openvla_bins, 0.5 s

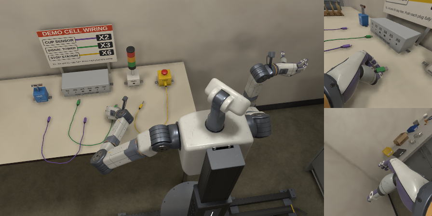R 645 -248 1593, 51 -60 61, 86 40 -32, 96, tips 15 -12 123, 21 106 124, 4 106 125, -13 107 122, -28 104 102. L -286 3 2003, 9 -11 99, 99 13 -8, 1, tips 17 -36 122, 16 -61 123, 6 -44 68, -10 -40 61, -21 -39 55. Base. Camera 1647, 1 -58 -81

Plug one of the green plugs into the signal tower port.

128 128 128 128 128 128 255 128 128 128 128 128 128 128 128 128 128 128 128 128 128 128 131 119 123 128 126 126 0 127 137 134 126 119 133 128 128 125 128 127 126 127 127 126 128 128 128
